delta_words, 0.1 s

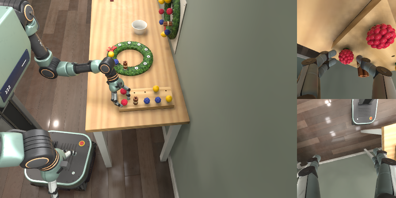R -233 706 173, 0 100 0, 9 0 100, 126, tips 0 -75 146, 12 74 147, -12 74 147. L -78 981 653, 36 87 -34, 69 0 73, 48, tips 0 33 145, 12 -33 147, -12 -32 146. Base. Camera 1048, 5 82 57, 100 -6 0

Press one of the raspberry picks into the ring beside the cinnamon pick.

R right 0 tipaway 0 L down 1 away 1 close 9t500496500i500504500m500504500 B500500500
